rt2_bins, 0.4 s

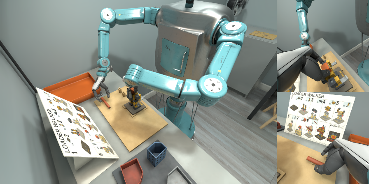R 558 -152 859, -7 53 -85, 100 3 -6, 25, tips 15 19 124, 15 75 125, 6 44 74. L 431 -3 962, -22 -4 -97, -1 100 -4, 10, tips 17 -28 124, 16 -62 125, 7 -45 63. Base. Camera 736 489 1465, -42 -61 -67, -80 60 -4

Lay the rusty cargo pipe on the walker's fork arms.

0 128 128 128 128 128 128 188 128 128 128 128 128 128 128 128 128 128 128 138 128 128 128 255 128 127 127 128 128 128 128 128 128 128 128 128
